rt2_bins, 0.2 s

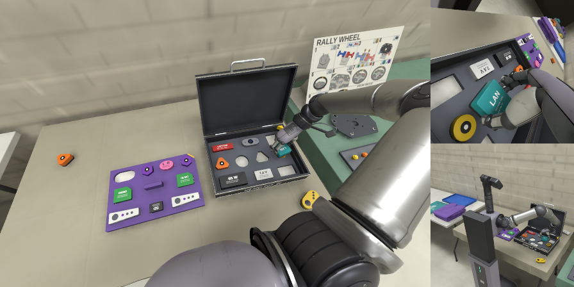R 377 -352 112, 0 -5 -100, -17 98 -5, 49, tips 13 7 105, 20 68 105, 6 68 105, -8 36 47. Base. Head -14 57. Camera 118 -20 663, 52 -13 -84, -25 -97 0

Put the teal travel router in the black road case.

0 165 115 117 125 128 107 147 128 128 128 128 128 128 128 128 128 128 128 128 128 128 128 128 128
